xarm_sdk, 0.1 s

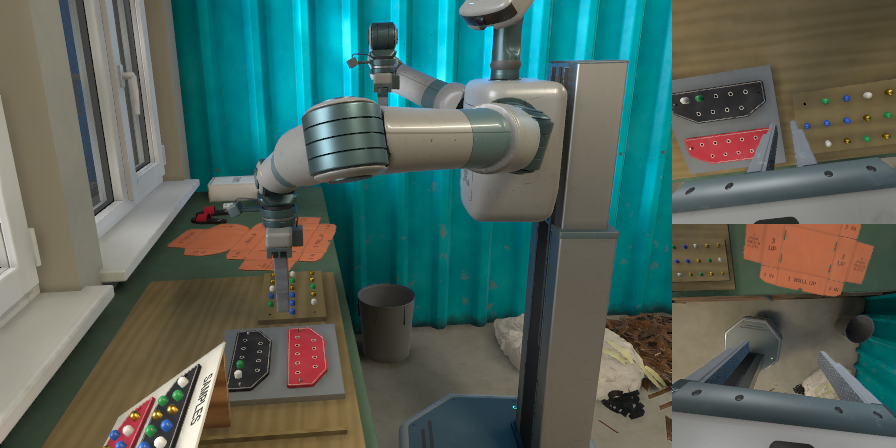R 324 -261 336, 0 0 -100, 0 -100 0, 128. L 517 277 73, 0 1 -100, 18 -98 -1, 24. Base. Camera 300 1240 537, 10 -95 -29, -99 -10 -3
right.set_servo_cartesian([324.3, -261.3, 336.0, 179.9, 0.1, 0.0])
right.set_gripper_position(850)
left.set_servo_cartesian([516.6, 277.2, 72.6, -179.6, -0.3, 10.2])
left.set_gripper_position(162)
base.move(0.0, 0.0, 0.0)

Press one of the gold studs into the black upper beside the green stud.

right.set_servo_cartesian([324.4, -261.4, 335.7, 179.9, 0.1, 0.0])
left.set_servo_cartesian([497.2, 205.7, 71.7, -180.1, -0.1, 10.1])
base.move(0.1, 0.0, 0.0)
